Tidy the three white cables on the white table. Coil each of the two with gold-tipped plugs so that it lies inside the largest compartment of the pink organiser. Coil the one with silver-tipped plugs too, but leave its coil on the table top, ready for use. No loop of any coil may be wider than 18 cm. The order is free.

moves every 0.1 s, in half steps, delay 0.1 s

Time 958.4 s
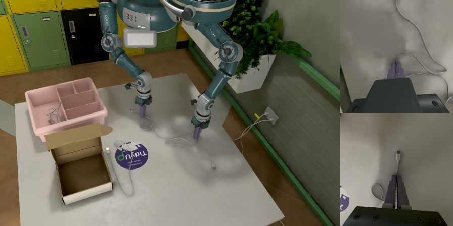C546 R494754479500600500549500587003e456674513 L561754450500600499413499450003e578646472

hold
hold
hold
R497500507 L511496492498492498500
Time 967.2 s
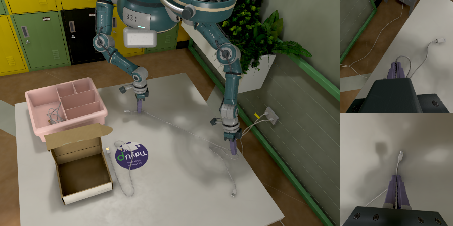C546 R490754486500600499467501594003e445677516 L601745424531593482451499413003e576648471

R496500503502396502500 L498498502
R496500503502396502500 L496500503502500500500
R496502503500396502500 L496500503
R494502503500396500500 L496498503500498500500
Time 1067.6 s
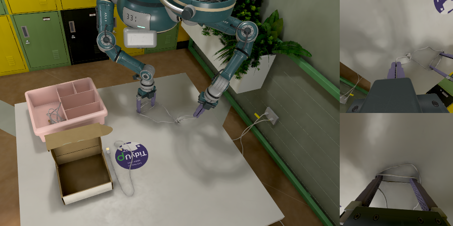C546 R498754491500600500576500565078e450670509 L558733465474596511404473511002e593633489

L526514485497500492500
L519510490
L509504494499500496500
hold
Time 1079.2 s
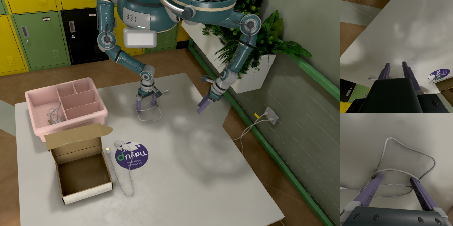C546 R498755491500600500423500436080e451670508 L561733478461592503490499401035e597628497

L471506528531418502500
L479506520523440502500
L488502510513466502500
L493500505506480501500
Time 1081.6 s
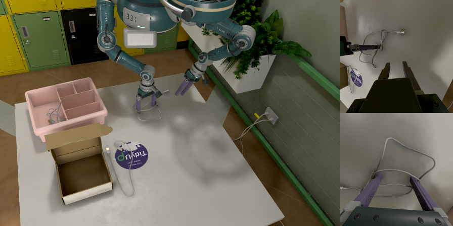C546 R498755491500600500423500436080e451670508 L539738506457589486570543556035e594643495

L470514544534416518500
L470514544534414518500
L472514544534416518500
L472514544532418518500
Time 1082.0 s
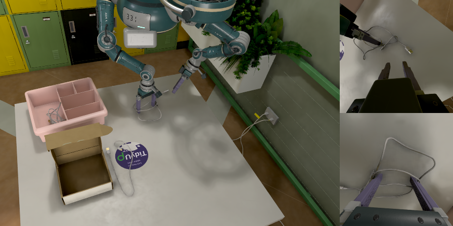C546 R498755491500600500423500436080e451670508 L532741517456588480509526596035e593653503

L474514544532418518500
L478510537527430515500
L484508525520448510500
L492506514511472506500
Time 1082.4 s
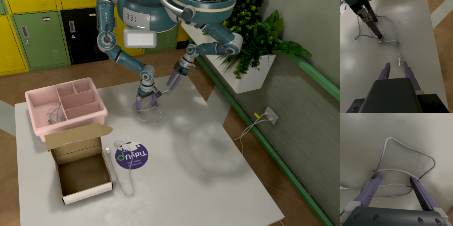C546 R498755492500600500423500436080e451670508 L526744525458587474453503588035e590661514

L497502505
hold
hold
L489524498502500500495
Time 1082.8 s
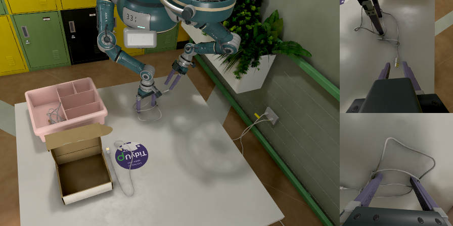C546 R498755491500600500423500436080e451670508 L525744527459587473442497581035e589663517

L481546495502500500493
L480544491
L486532492
L493518495
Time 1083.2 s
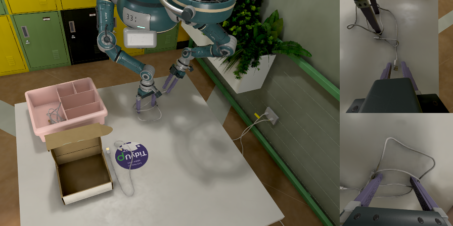C546 R498755491500600500423500436080e451670508 L522751526459587474442497581028e586667518

hold
hold
L500502500500500500472
hold
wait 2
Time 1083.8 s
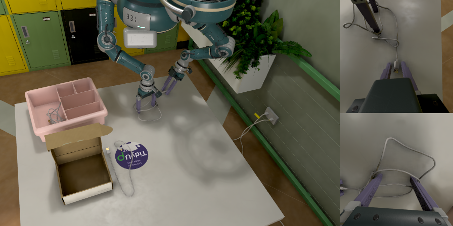C546 R498755491500600500423500436080e451670508 L521753525459587474442497581028e585668518

hold
L496502503
hold
hold
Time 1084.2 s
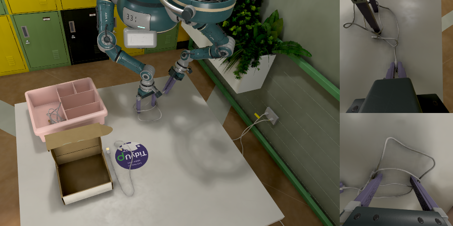C546 R498755491500600500423500436080e451670508 L522753525459587474442497581007e585668518

hold
hold
hold
L492490510
L485476517
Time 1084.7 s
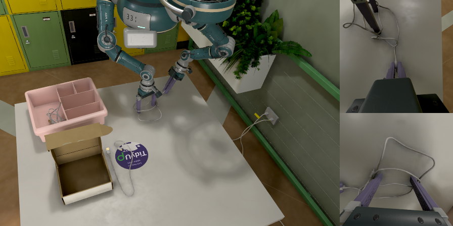C546 R498755491500600500423500436080e451670508 L522753525459587474442497581007e585668518

L484458513498500502500
L487444505
L489436498498500502500
L489436496496500503500
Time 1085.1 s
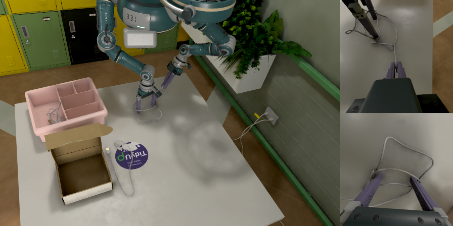C546 R498755491500600500423500436080e451670508 L518745528458587474442497582007e586666519

L491444496497500505500
L493454495
L495474497
hold
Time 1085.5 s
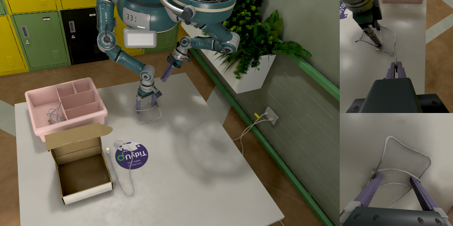C546 R498755491500600500423500436080e451670508 L517733527456586473442496582007e589663519

hold
hold
hold
Le493510483
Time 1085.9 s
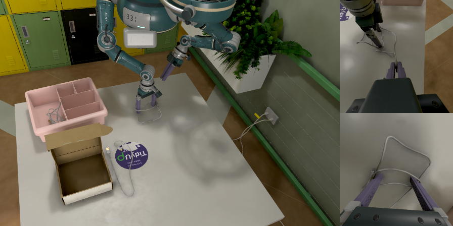C546 R498755491500600500423500436080e451670508 L516732527456586473442497582007e589662519

Le488518470
Le485520464
Le484520466
Le482520467
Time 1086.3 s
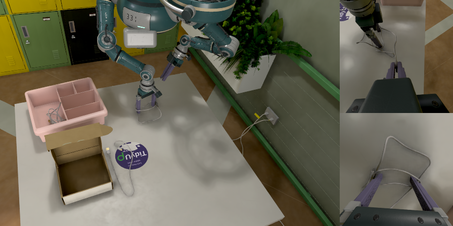C546 R498754491500600500423500436080e451670508 L516732527456586473442497582007e587665514

Le480520467
Le476520468
Le473520466
Le471522467
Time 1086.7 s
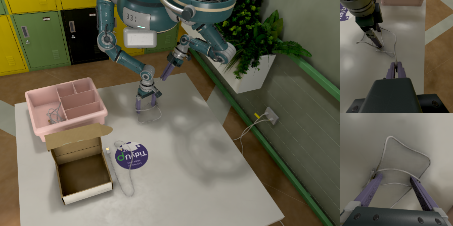C546 R498755491500600500423500436080e451669508 L516732527456586473442497582007e583669507

Le468522467
L500500500e466520470
L508502490500504498500
L523504480498510498500e522472478
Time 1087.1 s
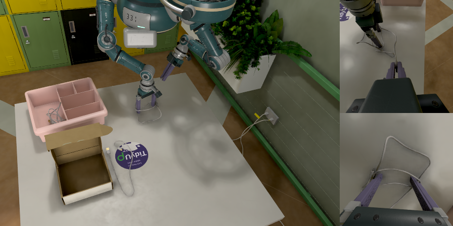C546 R498754491500600500423500436080e451670508 L516732527456586473443497582007e576674500

L542508462498520498500e554434474
L559510446496528499500e564404464
L567510435496532499500
L566510431495536497500
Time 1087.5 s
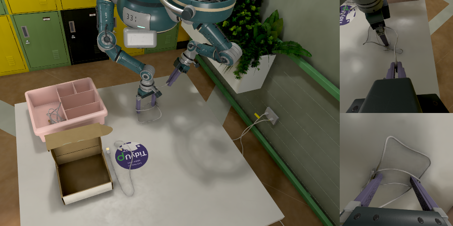C546 R498754491500600500423500436080e451670508 L526734518453586478456499590007e585661493

L561508426493540495500
L557504424491542494500
L555504423490542492500
L551504423490540492500
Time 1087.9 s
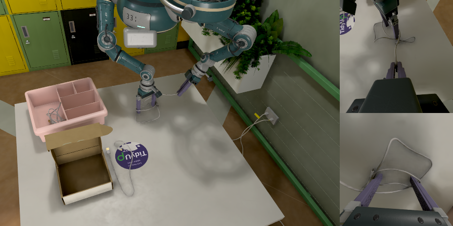C546 R498755491500600500423500436080e451669508 L539735501451587487485506599007e594639491

L540504442495530495500
L523506469499516496500
L512506486500508498500
L506506487500506500500
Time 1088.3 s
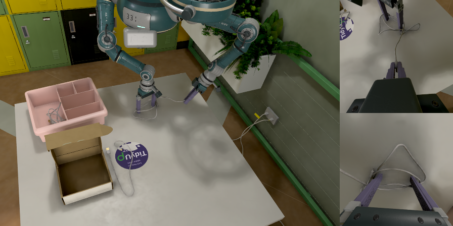C546 R498755491500600500423500436080e451669508 L546736491453588494504509599007e595632493

L510506486502508498500
L517508485501508494500e501502504
Re500504498 L520508486501506496500e505504513
Re500502500 L510506486500506500500e505508515
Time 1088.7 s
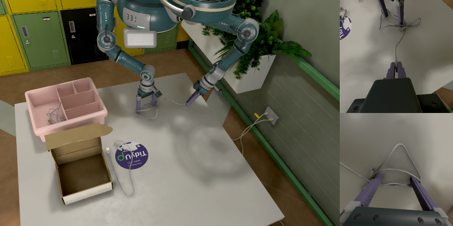C546 R498755491500600500423500436080e451670508 L549738488455589497510509599007e595632493

L505504485500506502500
L505506483500508502500
L520516468504516497500
L539530446505524493500
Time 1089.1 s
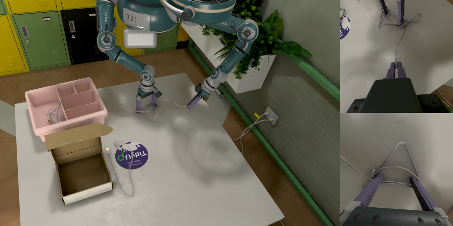C546 R498755491500600500423500436080e451670508 L551739485455589500515508599007e596634495

L544536431504526491500
L542540431504524489500
L536542444502518487500e465538456
L536544453497508484500
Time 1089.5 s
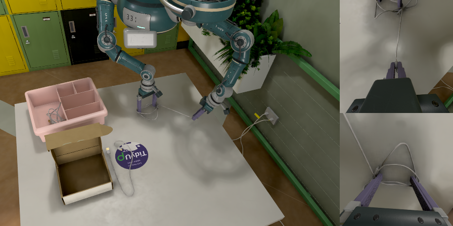C546 R499754491502600499422501437080e451670508 L558746472460591513534502594007e590639483

L536540465495502485500
L531528470494500487500
L521514484
L506506497
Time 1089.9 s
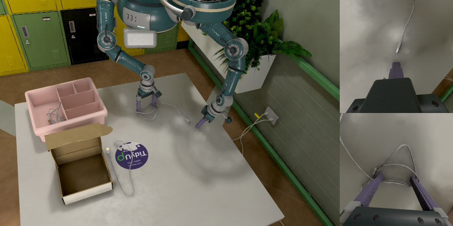C546 R498755491500600500422500437080e451670508 L563753466467593513537500593000e584645478

hold
hold
L500500500
hold
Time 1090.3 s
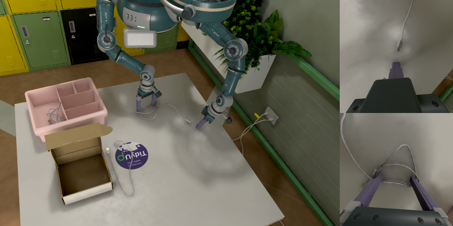C546 R498755491500600500423500436080e451670508 L564754466468594512536500593000e584646478

hold
hold
hold
hold
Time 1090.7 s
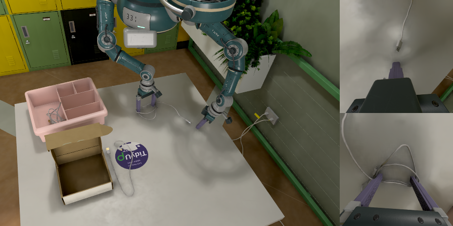C546 R498755491500600500423500436080e451670508 L564754466468594512536500593000e584646478

hold
hold
hold
hold
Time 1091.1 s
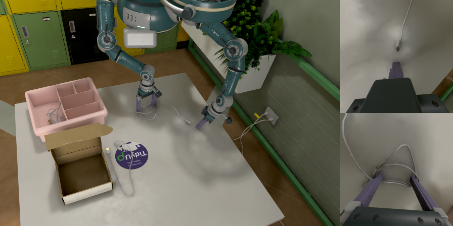C546 R498755491500600500423500436080e451670508 L564754466468594512536500593000e584646478

hold
hold
L483464507500502500540
L468434512500504500540e533448524
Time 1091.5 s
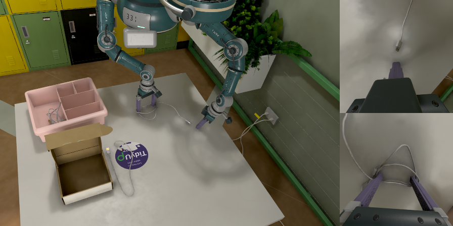C546 R498755491500600500423500436080e451670508 L563753466468594512536500593000e584646478

L473450507500502500540e527464527
L491484504500500498540
L498498502500500500540
L500498500500500500533
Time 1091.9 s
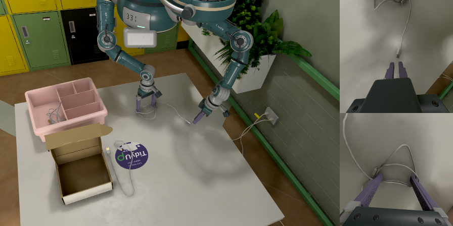C546 R498755491500600500423500436080e451670508 L559745467469594512538500593016e589639482

hold
hold
hold
hold
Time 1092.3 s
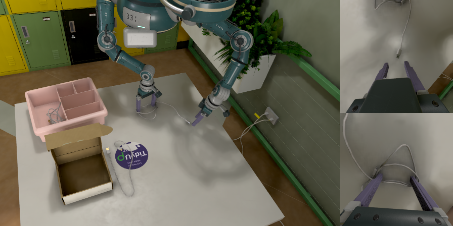C546 R498755491500600500423500436080e451670508 L559745467469594512538500593045e589638482

L493506507500512502497
L484512513500524502492
L479518516500532500500
L479520520500536500488e485520486
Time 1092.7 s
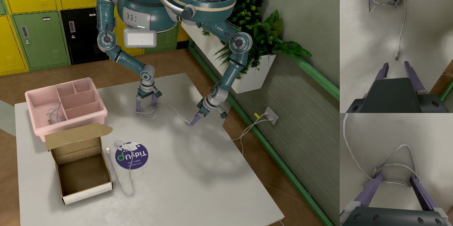C546 R498755491500600500423500436080e451670508 L557746469469594516548501588044e588639481

L479522520498534500500e488520492
L481522518498528500497
L484526511500516500500
L491526508
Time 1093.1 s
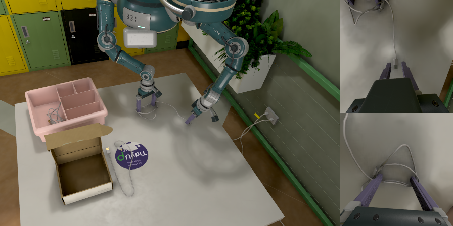C546 R498754491500600500423500436080e451670508 L552751473474594522567501575030e585644478

L495516505
hold
L500502500498500500470
hold
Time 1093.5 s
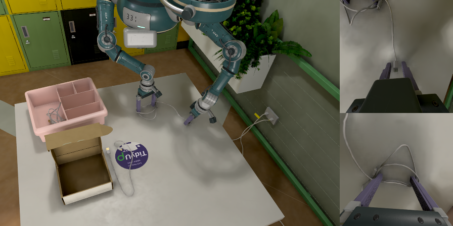C546 R498754491500600500423500436080e451670508 L552754474474594523567501574026e582646477

hold
hold
hold
hold
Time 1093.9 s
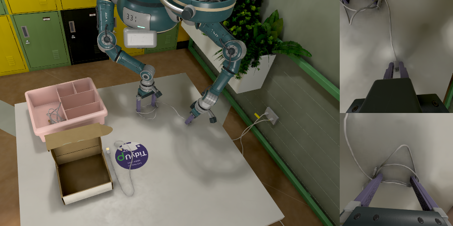C546 R498755491500600500423500436080e451670508 L552754474474594522567501574016e583646477

L493488497498492502500
L489472496498484502500
L493456493498478502500
L497450492498478502500
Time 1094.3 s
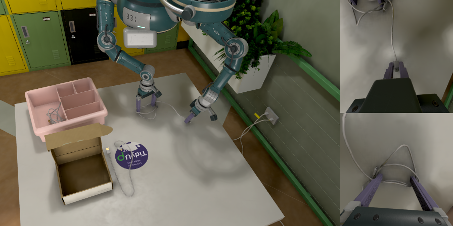C546 R498755491500600500423500436080e451670508 L551751473472594520563502578016e584644478

L503456493498484502500
L507466495500490500500
L508482497
hold
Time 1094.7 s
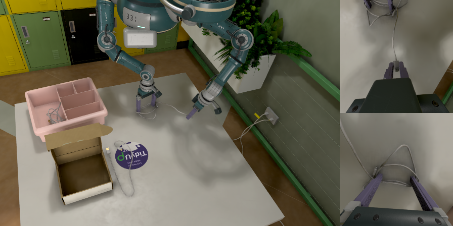C546 R498755491500600500423500436080e451670508 L551742472469594515553504585016e590638483

L500500500
hold
hold
L508500497
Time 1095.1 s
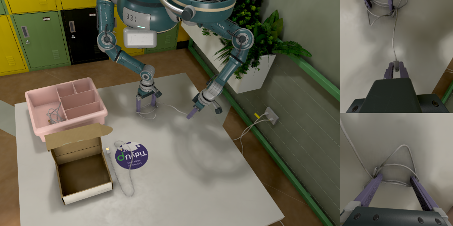C546 R498755491500600500423500436080e451670508 L552741472470594515552503585016e590637484

L513500495
L517500495
L515500493
L511500494
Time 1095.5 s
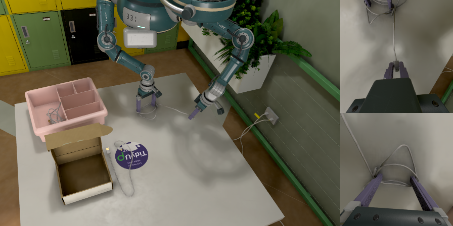C546 R498754491500600500423500436080e451670508 L554741471469594515553503585016e590637484

hold
hold
hold
R496502501500454502500 L483498505498504500500
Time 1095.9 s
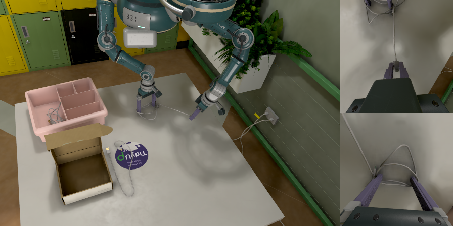C546 R498754491500600500422500437080e451670508 L555741471469594515553503585016e590637484

R496502501500410502500 L463498511498508500500
R496502501500392500500e501490492 L454500513500508502500
R496500501500390500500 L451500511503504506500
R494502503500388502500e498502500 L453500509503500508500
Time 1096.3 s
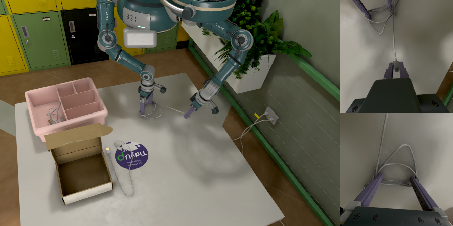C546 R498754491501600500471500404079e451668506 L547741473469593517557504582016e589638482

R494502501498388502500 L456502504503498508500
R494502503500390502500e498504502 L462502501505494505500
R494502501500388502500 L465502498507492503500
R496502503500388502500e500502502 L471502495505494503500
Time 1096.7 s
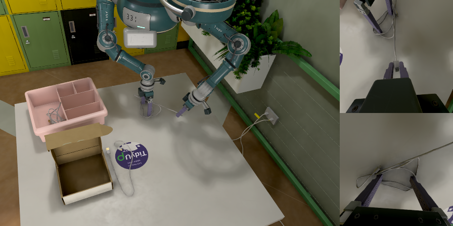C546 R498754491501600500549500413079e451668506 L538742474464591520554503584016e586641479

R496500501500390502500e499504504 L474502493503500504500
R498500502500390500500 L475502495501522506500
R498502500500390500500e498502500 L467504498498546509500
R500500500500392500500 L456504504496556511500
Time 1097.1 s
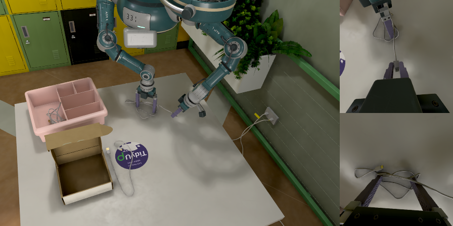C546 R498754491500600500597500474079e451667506 L532742473463589525562504578016e583643476

R500500502500392502500e500502502 L447506510497558515500
R498500500500390500500 L440510515501556516500
R498502502500392500500e498502502 L437512520505550515500
R498500502500392500500 L437514522506540513500
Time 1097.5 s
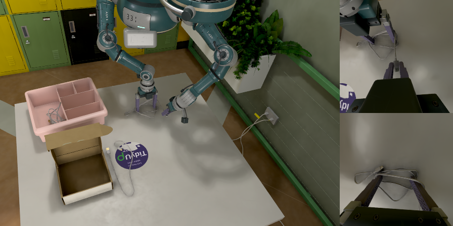C546 R498754491500600500586500551079e451667506 L520744477467586540588512546016e573649469

R501502504500398500500 L445514522508530511500
R501502504500434500500 L461510507505524507500
R501500504500474500500 L477504494501518504500
L490502492498510500500
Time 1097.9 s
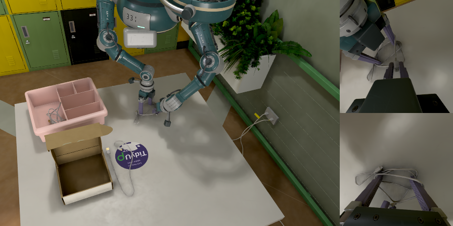C546 R497755491500600500545500589078e452666505 L510747481471580552595517526016e561656466

hold
hold
L490504492500512500500
L480504491500526502500
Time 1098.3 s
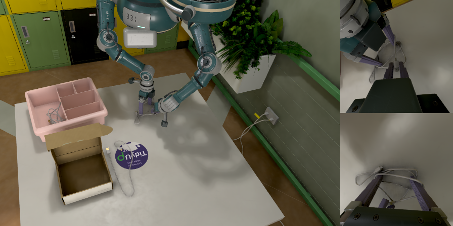C546 R497755491500600500545500590078e452666505 L509747481474580553596517522016e559657465

L474504493496526513500
L478504492492514522500
L495512497494494513500
L510520500496478501500
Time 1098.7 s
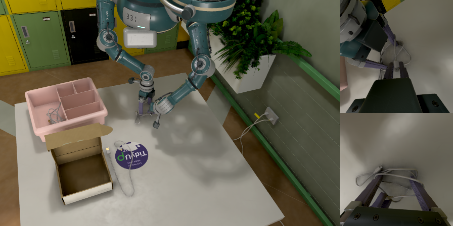C546 R497755491500600500544500590078e452666505 L504748481474579556596527507016e553660465

L517524503499470494500
L519522503501470492512
L512516500499480494500
hold
